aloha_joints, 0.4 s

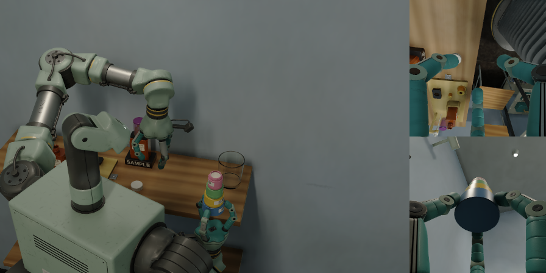R joints 11 7 -35 83 -25 113 -4, 374 -100 159, 0 0 100, -40 -92 0, 52, tips 0 -35 146, 29 16 146, -30 17 146. L joints 111 32 -99 111 -104 108 -79, 429 130 186, -5 3 -100, -52 -85 0, 60, tips 0 38 146, 33 -19 146, -33 -19 146. Torso joints 401. Base. Camera -537 -597 1165, 69 40 -60, 53 -85 3
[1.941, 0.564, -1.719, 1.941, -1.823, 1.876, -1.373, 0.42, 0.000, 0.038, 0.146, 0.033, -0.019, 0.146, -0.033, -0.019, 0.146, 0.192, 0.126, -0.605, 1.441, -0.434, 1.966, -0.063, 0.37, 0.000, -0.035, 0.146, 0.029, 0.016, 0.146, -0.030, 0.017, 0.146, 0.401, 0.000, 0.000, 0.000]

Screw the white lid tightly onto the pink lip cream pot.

[1.773, 0.766, -1.768, 1.983, -1.988, 1.771, -0.942, 0.42, 0.000, 0.038, 0.146, 0.033, -0.019, 0.147, -0.033, -0.019, 0.146, 0.175, 0.097, -0.553, 1.444, -0.467, 1.950, -1.032, 0.26, -0.001, -0.013, 0.139, 0.009, 0.002, 0.137, -0.006, 0.000, 0.135, 0.401, 0.000, 0.000, 0.000]
